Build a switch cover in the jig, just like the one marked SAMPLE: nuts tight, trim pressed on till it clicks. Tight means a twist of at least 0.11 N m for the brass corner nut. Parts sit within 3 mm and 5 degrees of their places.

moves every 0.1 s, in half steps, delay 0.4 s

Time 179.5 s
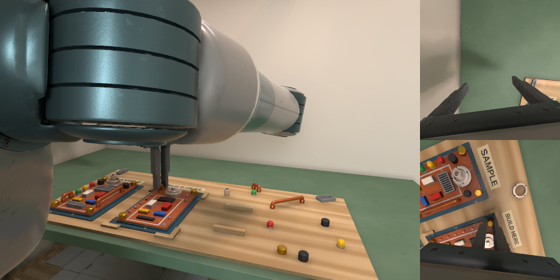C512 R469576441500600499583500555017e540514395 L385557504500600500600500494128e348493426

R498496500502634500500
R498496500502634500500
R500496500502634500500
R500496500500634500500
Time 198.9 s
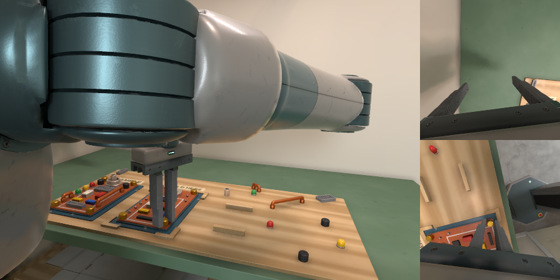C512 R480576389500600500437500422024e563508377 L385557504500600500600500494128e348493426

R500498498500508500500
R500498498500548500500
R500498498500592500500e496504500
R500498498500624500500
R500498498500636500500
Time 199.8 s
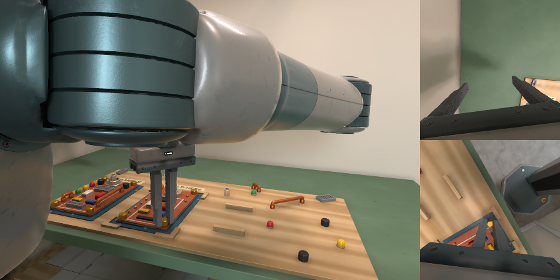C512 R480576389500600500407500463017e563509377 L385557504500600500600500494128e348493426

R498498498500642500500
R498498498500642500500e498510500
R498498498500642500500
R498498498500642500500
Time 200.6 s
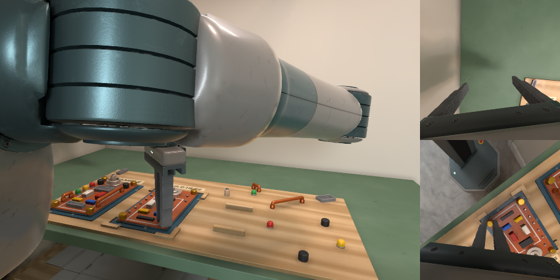C512 R480576388500600500473500596017e563513377 L385557504500600500600500494128e348493426

R498498500500642500500
R498498500502642500500
R498498500502642500500e500514498
R498498500502642500500
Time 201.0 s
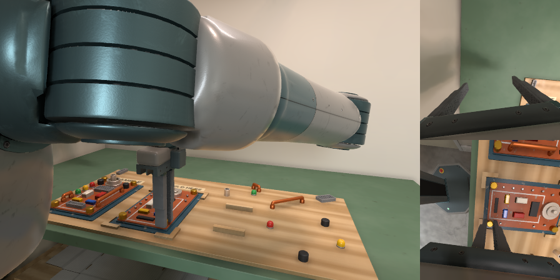C512 R480576388500600500544500590017e563515377 L385557504500600500600500494128e348493426

R498498500502642500500
R498496500502642500500e500514498
R498496500502642500500
R498496500502642500500
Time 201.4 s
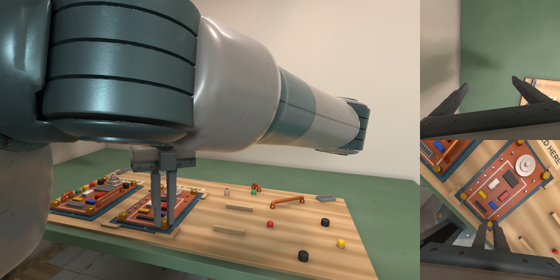C512 R480576388500600500598500517017e562518376 L385557504500600500600500494128e348493426

R498498500500642500500e498512498
R500498500500634500500
R500498500500596500500
hold
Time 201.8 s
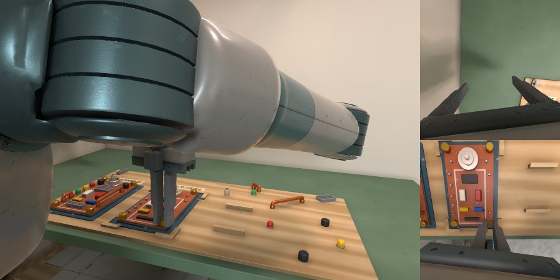C512 R480576388500600500579500438017e562521376 L385557504500600500600500494128e348493426

hold
hold
hold
hold
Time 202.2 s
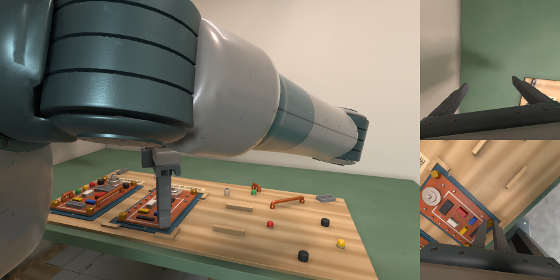C512 R479576388500600500521500402017e562523375 L385557504500600500600500494128e348493426

R500496500500500500514
R500496500500500500506
hold
hold
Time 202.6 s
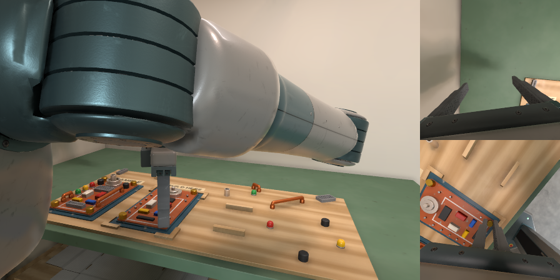C512 R479576388500600500517500401017e562523375 L385557504500600500600500494128e348493426

hold
hold
R498498498500474500500
R498498498502430500500
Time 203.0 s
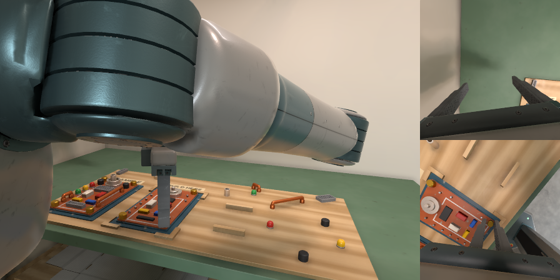C512 R480576389500600500517500401023e562522376 L385557504500600500600500494128e348493426

R500500498502390500500
R500500496500368500500e502484502
R500498496500360500500
R500498498500358500500
R500498498500358500500
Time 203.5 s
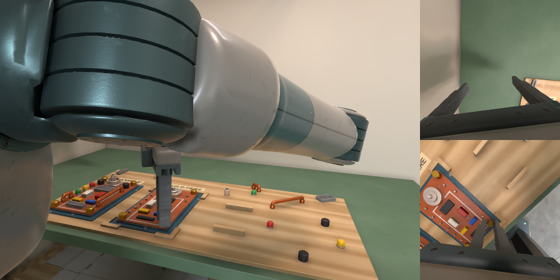C512 R479576389500600500547500412023e562522376 L385557504500600500600500494128e348493426

R500498498500358500500e504484502
R500498498500358500500
R498498498500358500500
R498498498500358500500
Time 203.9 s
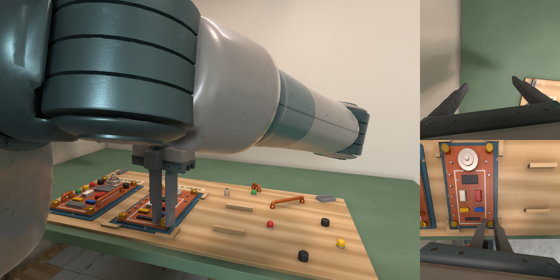C512 R480576389500600500597500475023e562519376 L385557504500600500600500494128e348493426

R498498498500358500500e504486502
R500498498500358500500
R500498498500360500500
R500498498500360500500
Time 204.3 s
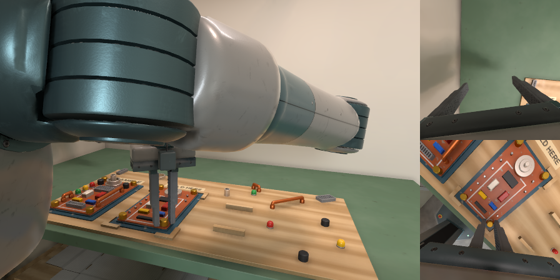C512 R479576388500600500583500555023e562517377 L385557504500600500600500494128e348493426

R500498498500358500500e506484500
R500498498500358500500
R500498498500358500500
R500498498500358500500
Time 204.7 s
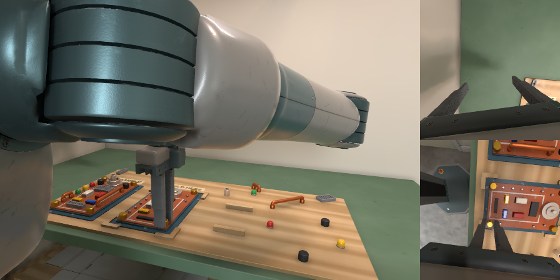C512 R479576388500600500515500599023e563515377 L385557504500600500600500494128e348493426

R500498498500358500500e502486500
R500500498500358500500
R500498498500358500500
R498498498500358500500
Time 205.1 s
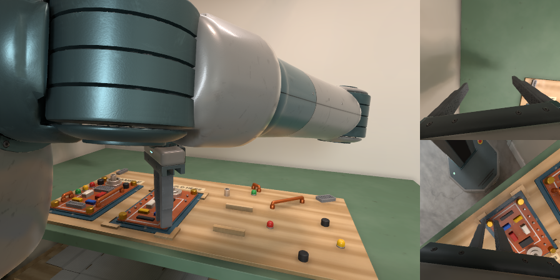C512 R479576388500600500437500577023e563512377 L385557504500600500600500494128e348493426

R498498498500358500500e496482504
R500500498500358498500
R500498498500358498500
R500498498500384500500
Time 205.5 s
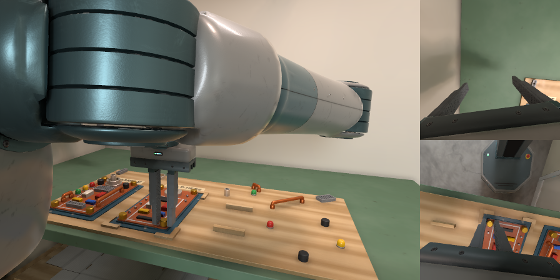C512 R479576388500600500400500505023e563510377 L385557504500600500600500494128e348493426

R500498498500428500500
hold
hold
R498498498500498500477
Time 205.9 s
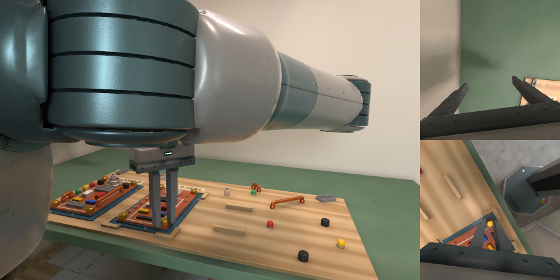C512 R479576389500600500422500437023e563508378 L385557504500600500600500494128e348493426

hold
hold
hold
R500498498500526500500
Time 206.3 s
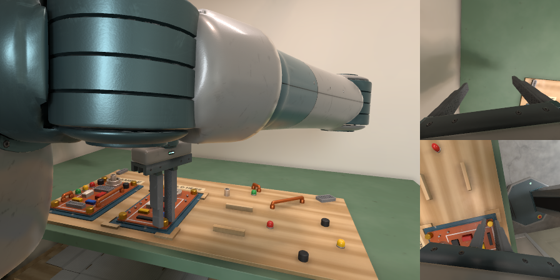C512 R480576388500600500438500422017e563507378 L385557504500600500600500494128e348493426

R500498498500570500500
R500498498500610500500e500508498
R498498498500632500500
R498498498500640500500
R498498498500642500500
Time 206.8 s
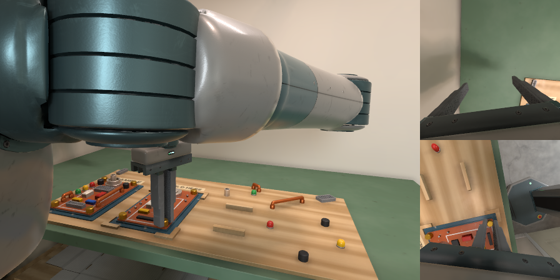C512 R480576388500600500432500427017e563508378 L385557504500600500600500494128e348493426

R498498498500642500500e502514498
R498498498500642500500
R498498498500642500500
R498498498500642500500e502512498
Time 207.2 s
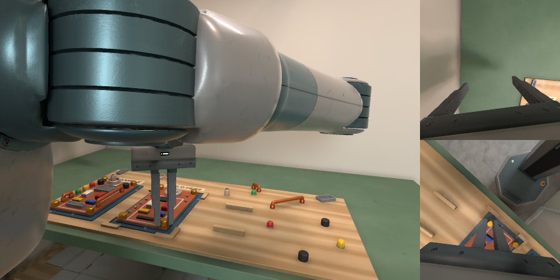C512 R480576389500600500400500493017e563510377 L385557504500600500600500494128e348493426

R498498498500642500500
R498498498500642500500
R498498498500642500500
R498498498500642500500e496510500
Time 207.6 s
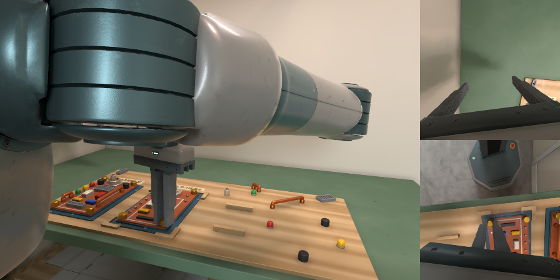C512 R480576388500600500428500570017e563512377 L385557504500600500600500494128e348493426

R498498498500642500500
R498498500500642500500
R498498500500642500500
R498498500500642500500
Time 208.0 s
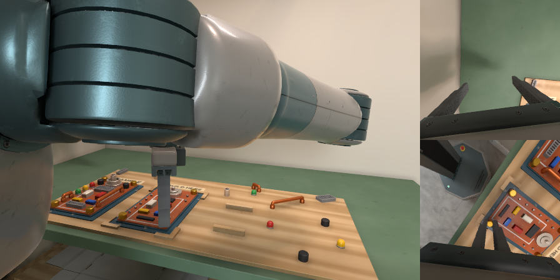C512 R480576388500600500504500600017e563514377 L385557504500600500600500494128e348493426

R498498500500642500500e498512498
R498498500502642500500
R498498500502642500500
R498498500502642500500
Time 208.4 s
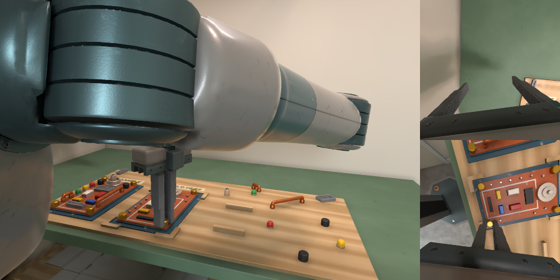C512 R480576388500600500577500564017e563517376 L385557503500600500600500494128e348493426

R498498500502642500500e496512500
R498498500500642500500
R498498500500642500500
R498496500500642500500
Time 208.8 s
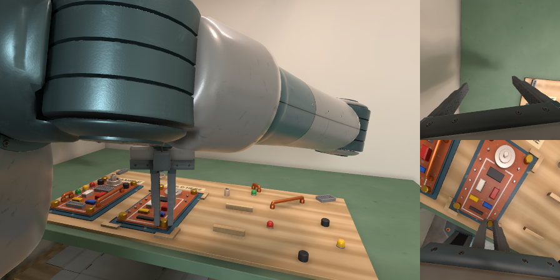C512 R480576388500600500599500486017e562519376 L385557504500600500600500494128e348493426

R498496500500616500500
R500498500500572500500
hold
hold
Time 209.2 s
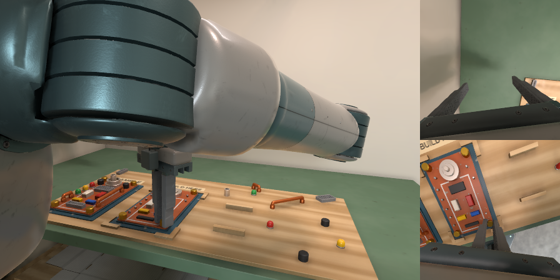C512 R480576388500600500556500417017e562522376 L385557504500600500600500494128e348493426

hold
hold
R500496500500500498515
R500496500500500498506
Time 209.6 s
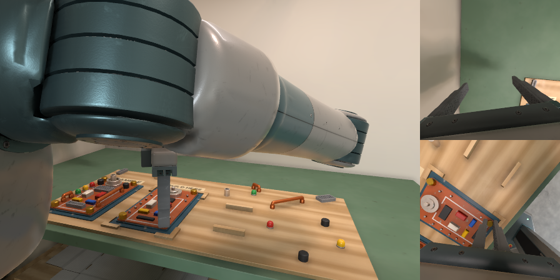C512 R480576388500600500517500401017e562523375 L385557504500600500600500494128e348493426

R498498498
R498500498500498500500
R500498496500490500500
R500498498500452500500e504490500
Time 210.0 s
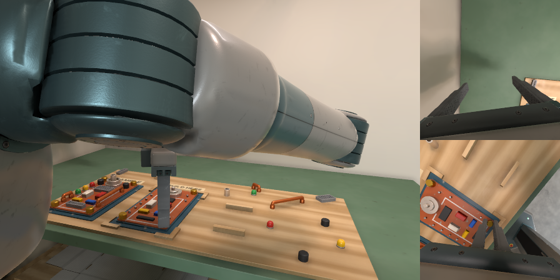C512 R480576389500600500516500401032e561523376 L385557504500600500600500494128e348493426

R500498498500410500500
R500498498500376500500
R500498498500364500500
R500498498500360500500e506480502
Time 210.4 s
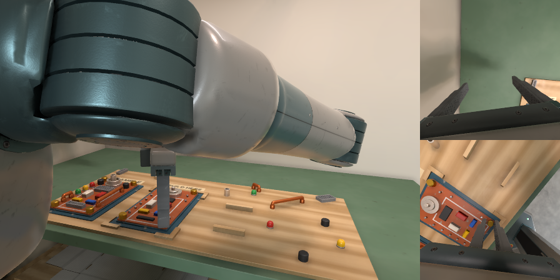C512 R479576389500600500520500402023e561523376 L385557504500600500600500494128e348493426

R500498498500358500500
R498498498500358502500
R498498498500358500500
R500498498500358500500
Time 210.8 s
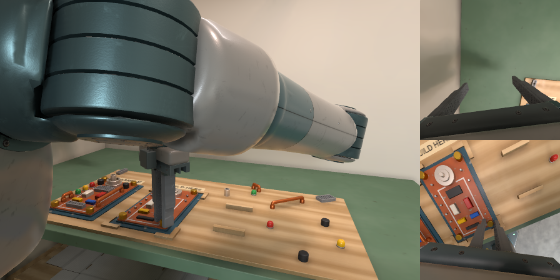C512 R480576389500600500578499438023e562520376 L385557504500600500600500494128e348493426

R500498498500358500500e506486500
R500500498500358500500
R500498498500358500500
R500498498500358500500e500484502
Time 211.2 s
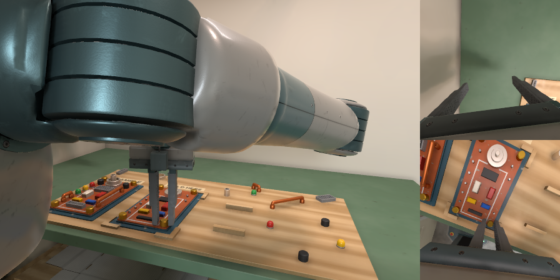C512 R479576389500600500599500516023e562518377 L385557504500600500600500494128e348493426

R500498498500358500500
R498498498500358500500
R498498498500358500500
R500498498500358500500e504484500
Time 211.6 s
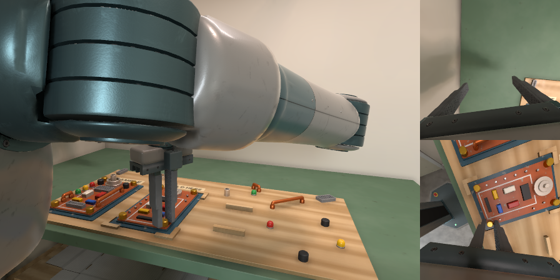C512 R480576389500600500554500584023e563515377 L385557504500600500600500494128e348493426

R500498498500358500500
R500498498500358500500
R500498498500358500500
R500498498500358498500
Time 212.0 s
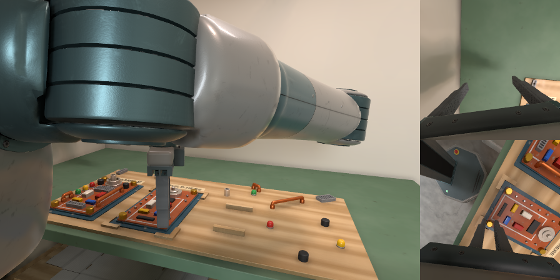C512 R479576389500600500473500596023e563513377 L385557504500600500600500494128e348493426

R500498498500360498500e500484504
R498498498500358498500
R498498498500358500500
R500500498500358500500
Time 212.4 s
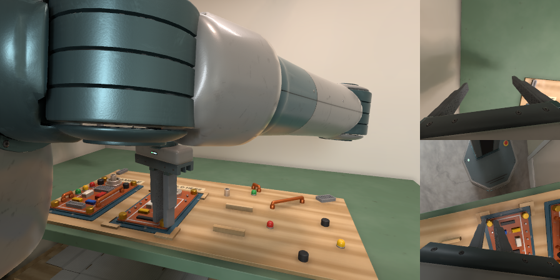C512 R479576389500600500410500545023e563511377 L385557504500600500600500494128e348493426

R500498498500366500500e502486500
R500498498500406500500
R500498498500450500500
hold
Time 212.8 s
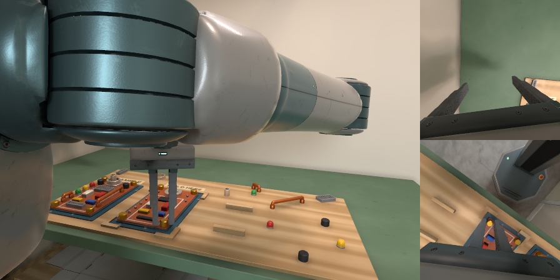C512 R479576389500600500407500463023e563508377 L385557504500600500600500494128e348493426

R500498498500496500477
hold
hold
hold
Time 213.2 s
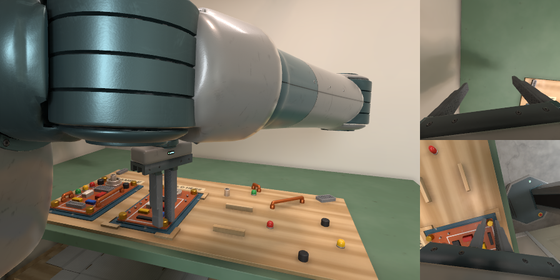C512 R479576389500600500436500423023e563507378 L385557504500600500600500494128e348493426

R500498498500508500500
R500498498500546500500
R500498498500590500500
R500498498500624500500
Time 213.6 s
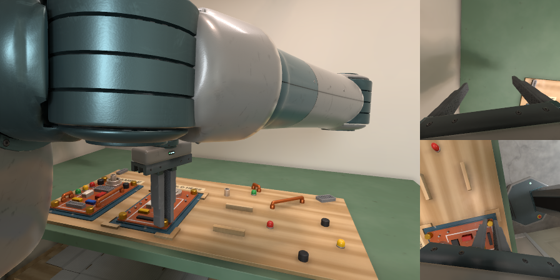C512 R479576389500600500438500422017e563507377 L385557504500600500600500494128e348493426

R500498498500638500500e496510500
R498498498500642500500
R498498498500642500500
R498498498500642500500
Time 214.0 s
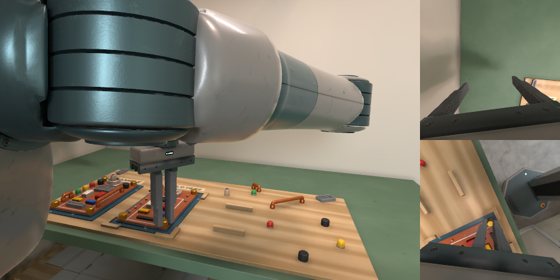C512 R480576389500600500411500454017e563509377 L385557504500600500600500494128e348493426

R498498498500642500500e498512500
R498498498500642500500
R498498498500642500500
R498498498500642500500
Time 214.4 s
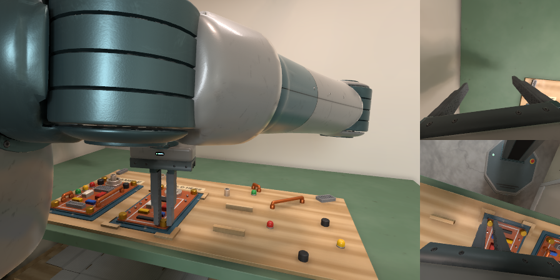C512 R480576389500600500406500535017e563511377 L385557504500600500600500494128e348493426

R498498498500642500500e498512500
R498498498500642500500
R498498498500640500500
R498498500500640500500
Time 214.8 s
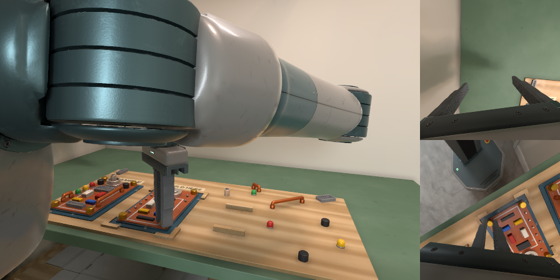C512 R480576388500600500463500593017e563513377 L385557504500600500600500494128e348493426

R498498500500642500500e500512498
R498498500500642500500
R498498500502642500500
R498498500502642500500
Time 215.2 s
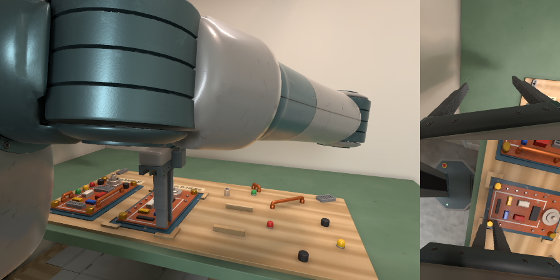C512 R480576388500600500544500590017e563515377 L385557504500600500600500494128e348493426

R498498500502642500500e500514498
R498498500502642500500
R498496500502642500500
R498496500502642500500
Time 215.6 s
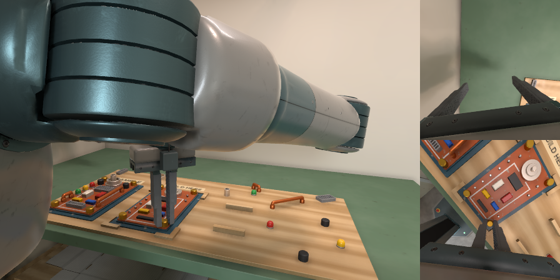C512 R480576388500600500593500538017e562517377 L385557504500600500600500494128e348493426

R498498500502642500500e498512498
R498498500502642500500
R500496500500634500500
R500496500500596500500
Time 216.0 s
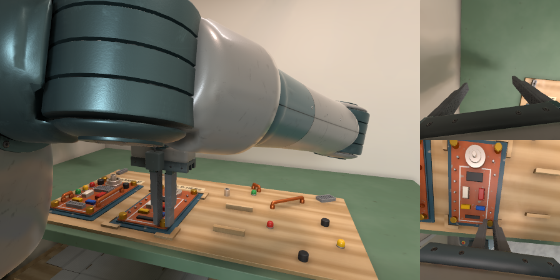C512 R480576388500600500585500447017e562520376 L385557504500600500600500494128e348493426

hold
R500498500502518500500
hold
hold
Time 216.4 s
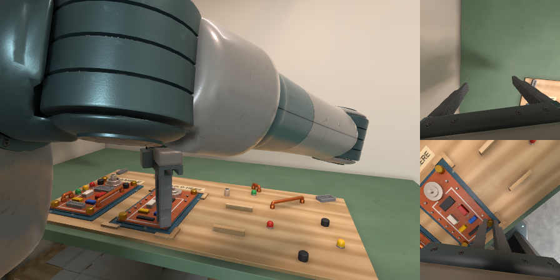C512 R479576388500600500525500403017e562522376 L385557504500600500600500494128e348493426

hold
R500496500500500500514
R500496500500500500506
hold
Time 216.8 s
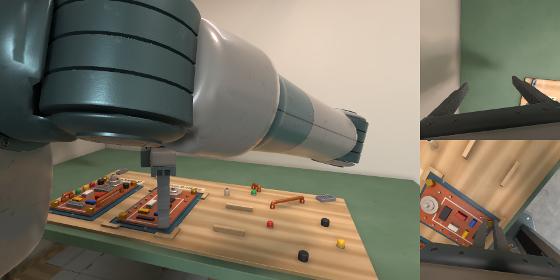C512 R479576388500600500517500401017e562523375 L385557504500600500600500494128e348493426

hold
R500498496502474500500
R500498496502432500500
R498500498500392500500e500486504
R498500498500372500500
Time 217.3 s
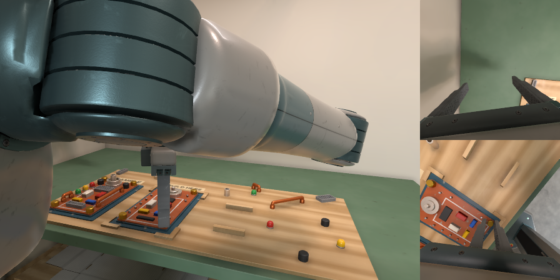C512 R480576389500600500516500401023e562523376 L385557504500600500600500494128e348493426

R500498498500364500500
R500498498500364500500
R500498498500362500500e502484502
R500498498500362500500
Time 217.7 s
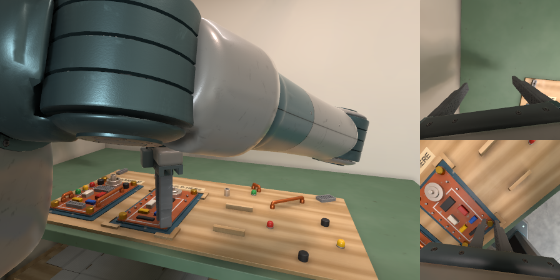C512 R479576389500600500555500416023e562521376 L385557504500600500600500494128e348493426

R500498498500362500500
R500498498500362500500
R498498498500364500500e500484504
R498498498500364500500
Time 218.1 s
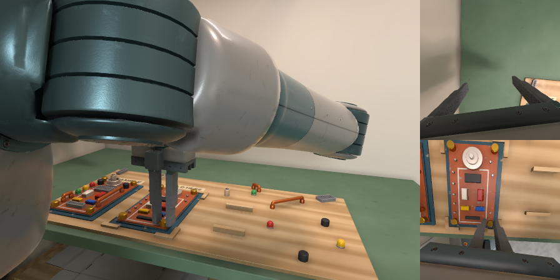C512 R479576389500600500598500481023e562518376 L385557504500600500600500494128e348493426

R498498498500362500500
R500498498500362500500
R500498498500362500500e504488500
R500498498500364500500
